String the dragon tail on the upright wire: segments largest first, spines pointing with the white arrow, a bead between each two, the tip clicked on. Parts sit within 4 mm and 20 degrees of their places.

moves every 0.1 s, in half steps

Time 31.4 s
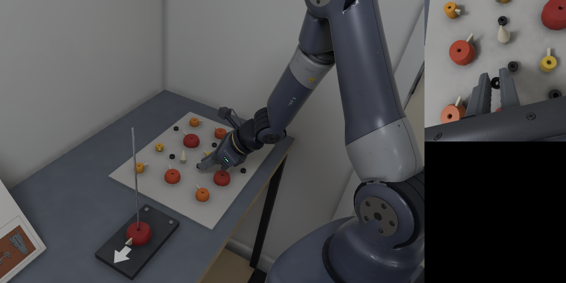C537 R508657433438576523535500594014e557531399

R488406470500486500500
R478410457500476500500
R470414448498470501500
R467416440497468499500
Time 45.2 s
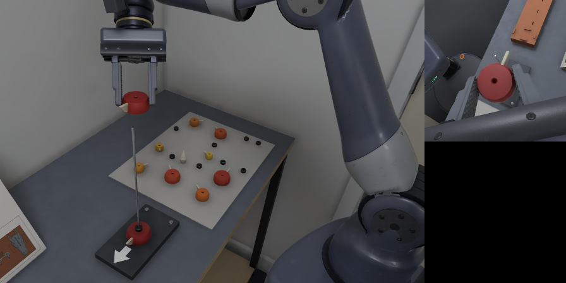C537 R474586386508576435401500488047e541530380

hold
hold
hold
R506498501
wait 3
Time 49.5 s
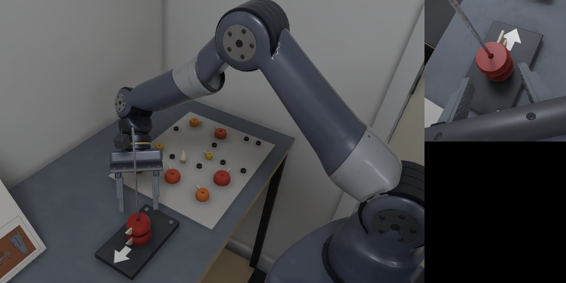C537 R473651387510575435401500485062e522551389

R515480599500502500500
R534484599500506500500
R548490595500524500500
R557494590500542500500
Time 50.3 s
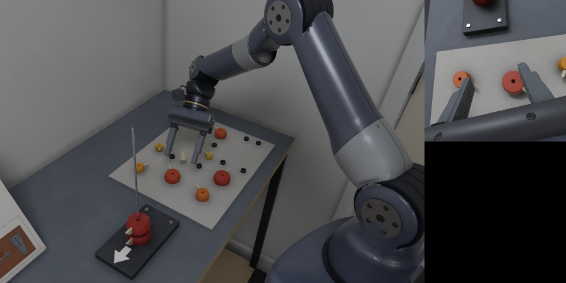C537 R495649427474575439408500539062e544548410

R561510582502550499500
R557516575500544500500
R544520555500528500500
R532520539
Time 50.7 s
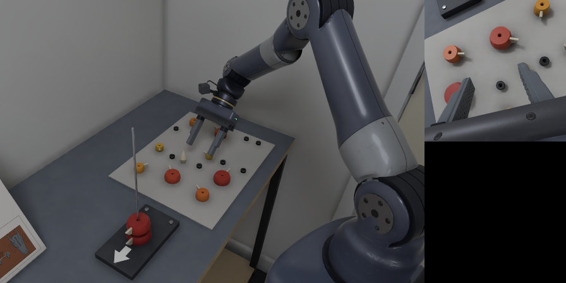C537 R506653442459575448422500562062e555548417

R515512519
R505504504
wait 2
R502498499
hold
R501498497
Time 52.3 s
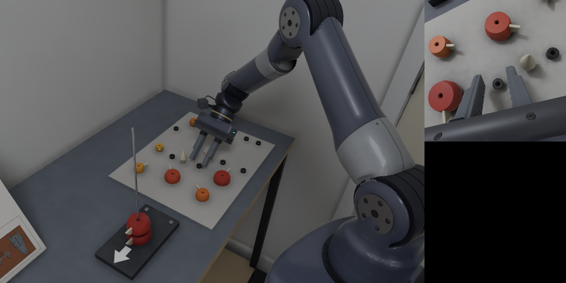C537 R505662440460575448421500562032e553554420

R502516499
hold
hold
hold
R502498499500500500468
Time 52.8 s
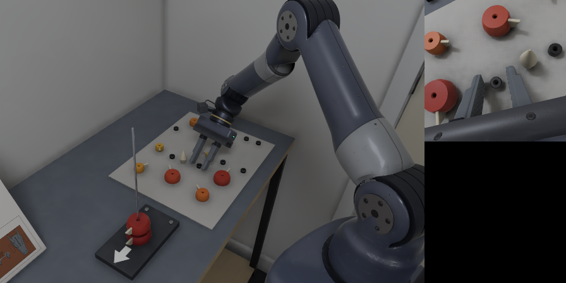C537 R505666440460576448421500562032e552556421

hold
hold
hold
hold
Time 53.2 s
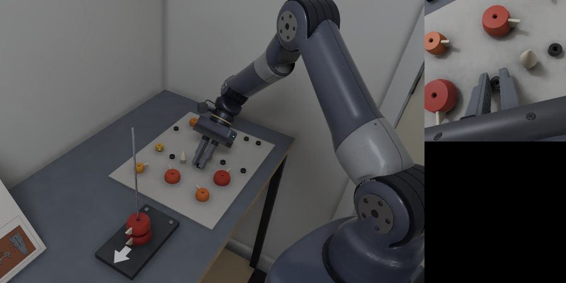C537 R505666440460575448421500562014e552556421

hold
R502488499
R502470499
R500448496
R498426489
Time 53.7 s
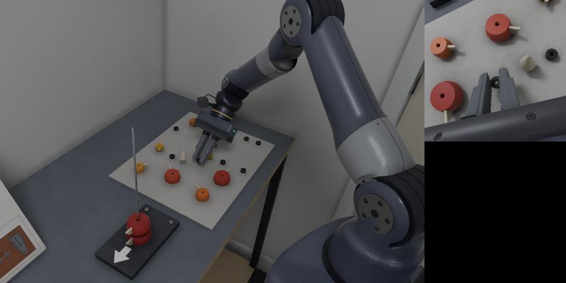C537 R505661440460576449421500562014e553551419

R492414479500494500500
R486412466500484500500
R480414453500478500500
R474418443498474501500
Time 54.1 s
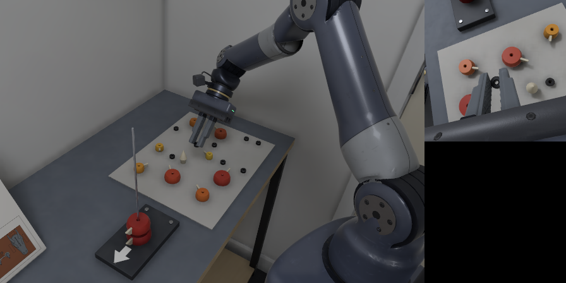C537 R502641433465576445416500554014e554540409

R472424437498474501500
R471428435500474500500
R470430434500474500500
R468432430498474501500
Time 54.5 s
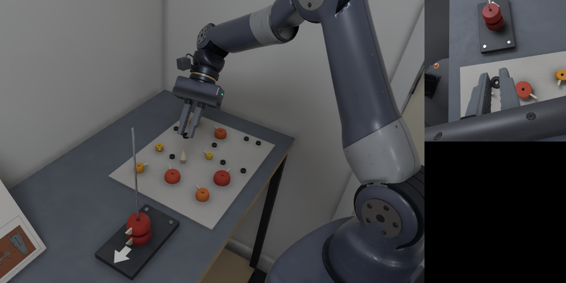C537 R495625419477576439407500536014e551533398

R468434430498474501500
R466432431499474498500
R467434433499474498500
R468434430498474501500
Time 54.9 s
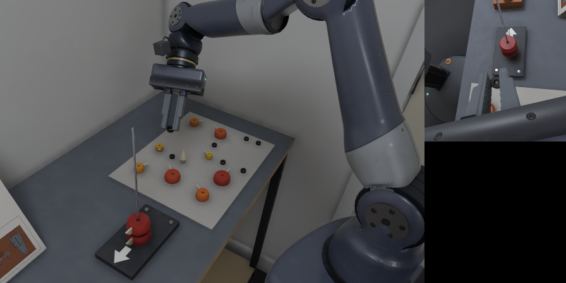C537 R487610404490576436401501517014e548529388

R468432430498478501500
R468432430498486501500
R468436435
R470438438500498500500
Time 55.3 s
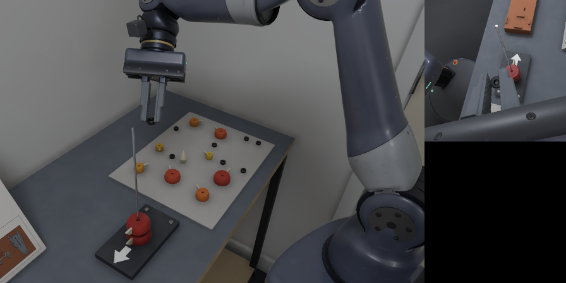C537 R479596389497576435400500505014e547526380

R476448447
R482462460
R489476476
hold
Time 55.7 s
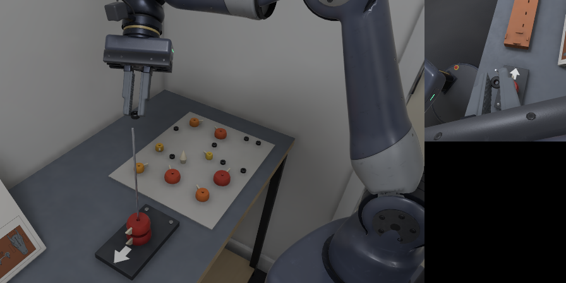C537 R474588380497576435400500505014e547524375

R502496499
hold
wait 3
R504500502
hold
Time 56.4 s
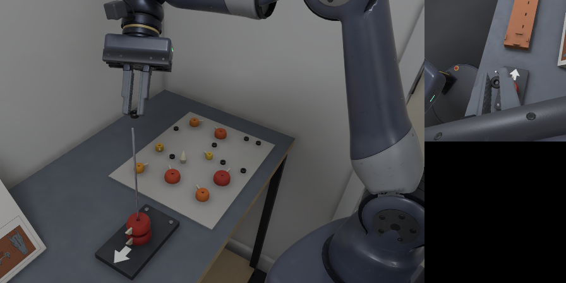C537 R474587380497576435400500505014e547524375

hold
hold
R502500489
R502502480
R502502480
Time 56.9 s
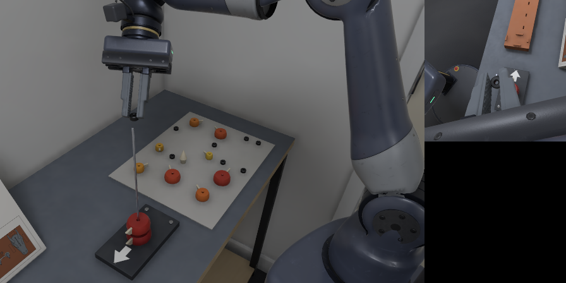C537 R474588378497576435400500505014e547524374

R503504482
R501504487
R501506494
R502508499
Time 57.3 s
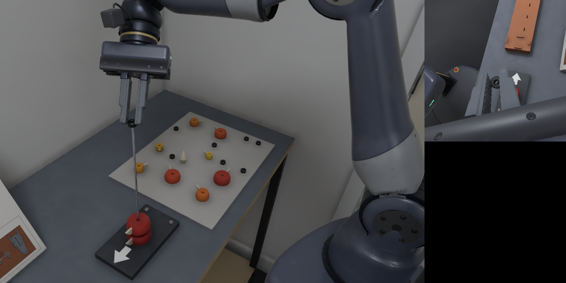C537 R474589375497576435400500505014e548524373

R503512498
R504518500
R503528501
R503542501
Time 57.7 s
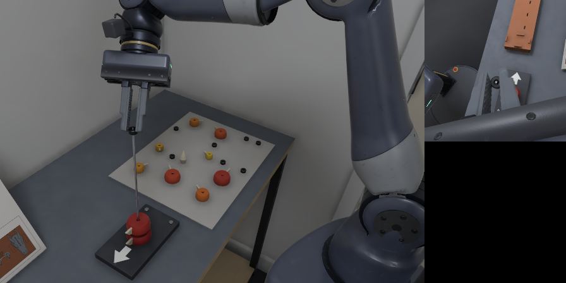C537 R474593375497576435400500505014e547524373

R503556501
R503570501
R503580501
R503586501
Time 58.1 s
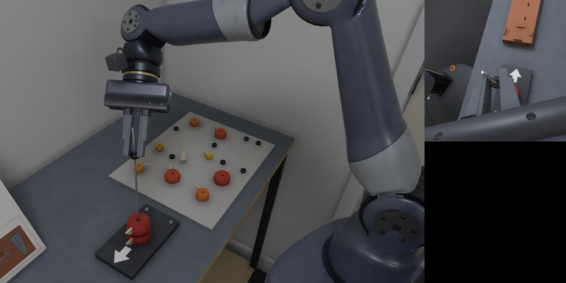C537 R474608375497575434400500505014e542527376

R503588501
R503588501
R500590500
R500588500
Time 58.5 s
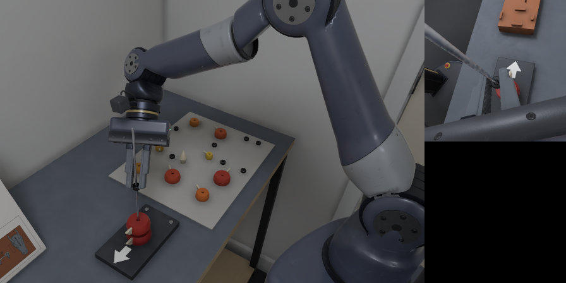C537 R474626375497575434400501505014e535534380

R503584501
R503574501
R503562501
R503544501
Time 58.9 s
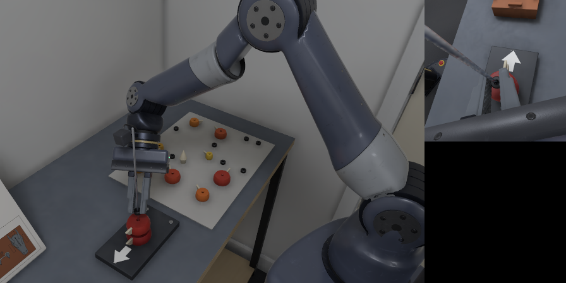C537 R474645375497576435400501505014e528541383

R503530501
R503514501
hold
hold
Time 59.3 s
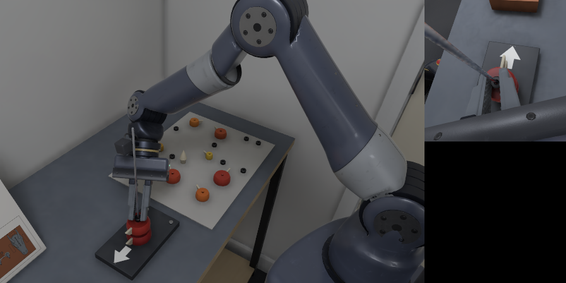C537 R474649375497576435400500505014e527543384

R502500499500500500540
R502500499500500500540
R502500499500500500540
R503498501501500502536
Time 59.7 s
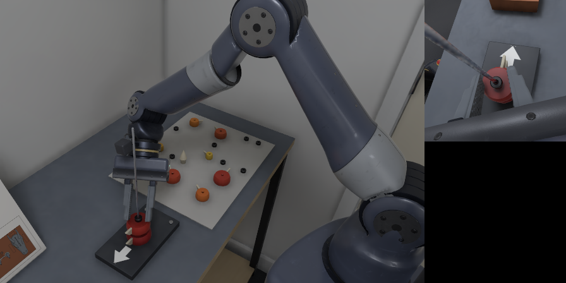C537 R474649375497575434400500505038e527543384

hold
R502498499500500500500
hold
hold
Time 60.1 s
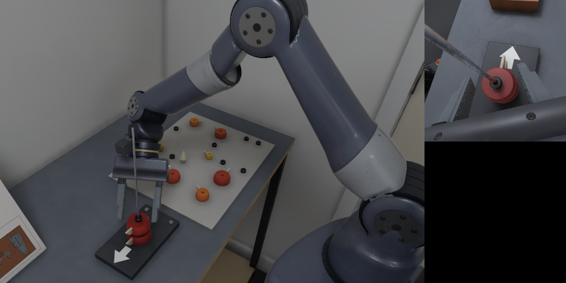C537 R474649375497576435400500505060e527543384

R503494512
R503490531
R510486550500490500500
R525486562500474500500
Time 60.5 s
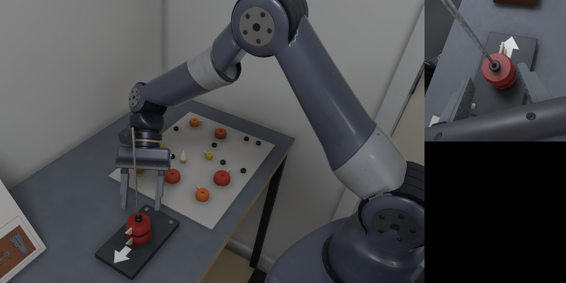C537 R475648381499576434400500502060e527544387

R536490565500458500500
R541494554500448500500
R542496544500442500500
R547498541500440500500
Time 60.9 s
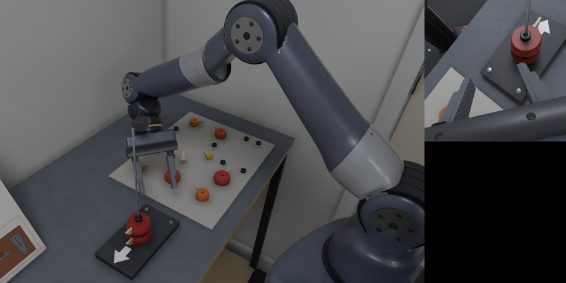C537 R484646395525576440408500461060e525549392

R548500538500440500500
R549500540500440500500
R548502538501440497500
R548502538502440499500
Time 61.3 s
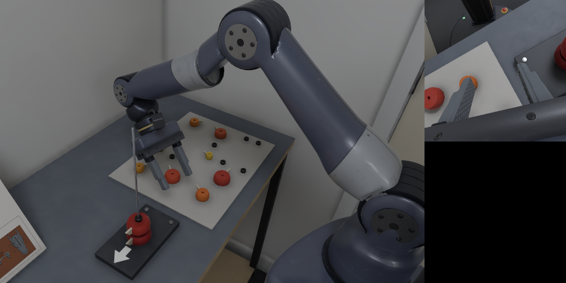C537 R495647403550575457435500424060e523552392

R547502541500440500500
R547502541500440500500
R548504538500440500500
R548502538500440500500
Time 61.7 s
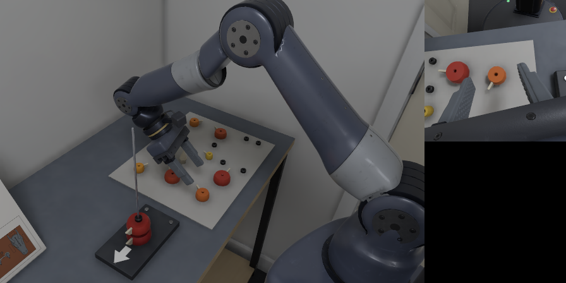C537 R505648412563575483474499403060e523550389

R546504539502440499500
R546506539502438499500
R545510540501442502500
R549514544501444502500
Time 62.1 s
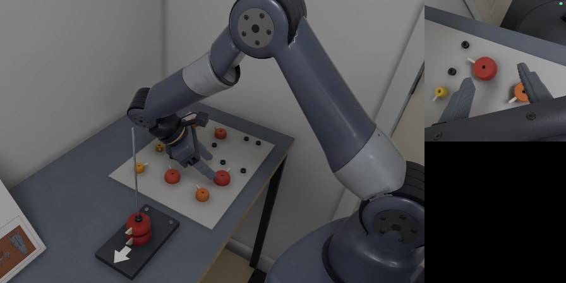C537 R515650421564576512519500402060e526544385

R547516541500458500500
R539518532500478500500
R528516522
hold
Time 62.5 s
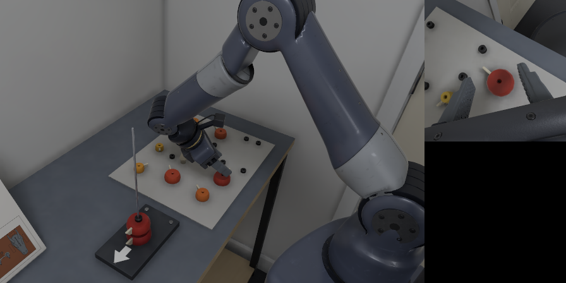C537 R522654428562575522534500406060e529542386

hold
R502500499
R502500499
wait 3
R502498499
hold
hold
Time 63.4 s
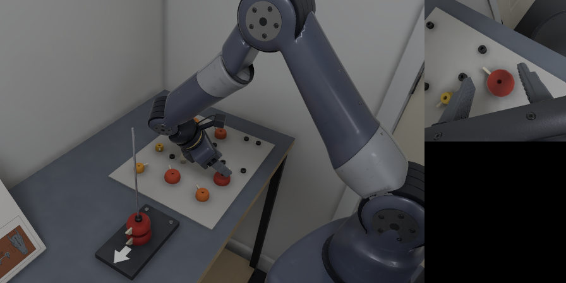C537 R522654427562575522533500406060e529542387

R506512501
R508528502
R509540504
R508542505
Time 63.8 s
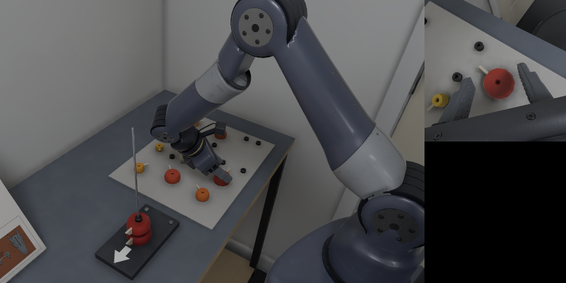C537 R523660428562575522533500406060e527545388

R507538503
R503528501
R502514499
hold
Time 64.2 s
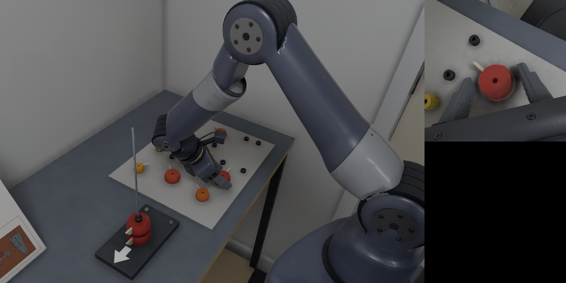C537 R524666428562575522533500406060e525549390

hold
R502498499500500500460
R502498499500500500460
R503500501500500500460
R503500501500500500460
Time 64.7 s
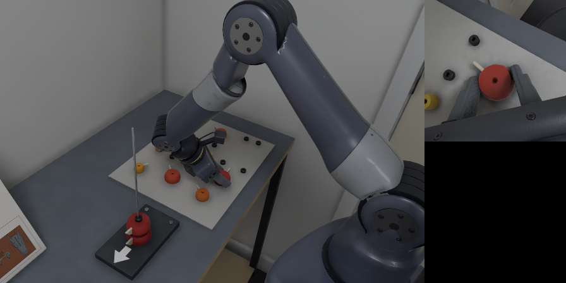C537 R524666428562575522533500406044e525549390

R502498499500500500460
R502498499500500500490
R503496501501500502490
R503478501501500502490
R502454499
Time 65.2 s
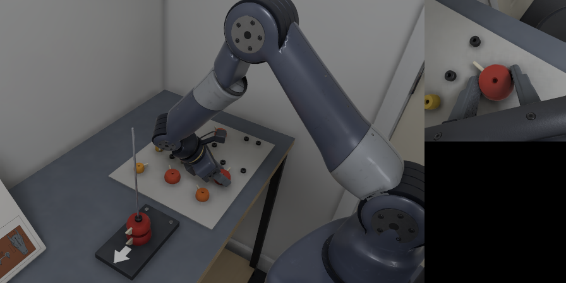C537 R524664428562576522533500406043e526548390

R497428492500508500500
R492410484499518498500
R489418476500534500500
R486434471500552500500
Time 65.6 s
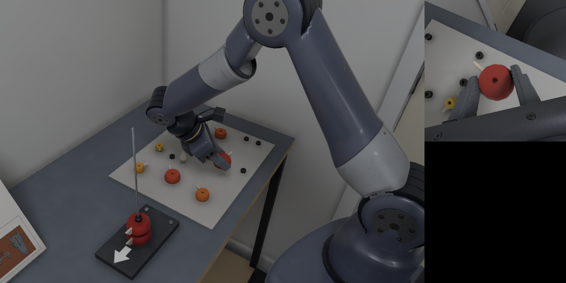C537 R522647425564576514520501402043e532539386

R485446469499560498500
R482452469499560498500
R481456467500562500500
R480456465500562500500
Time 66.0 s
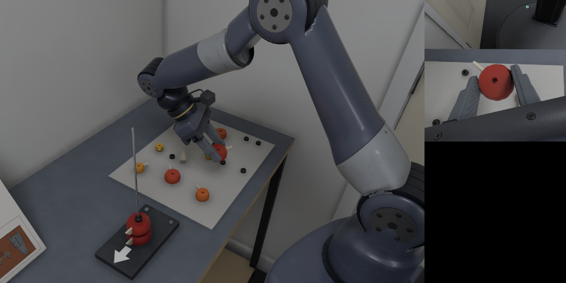C537 R517636418563576484475501403043e534539388

R479458463500560500500
R476460463498560501500
R478462465498560501500
R476460463500562500500
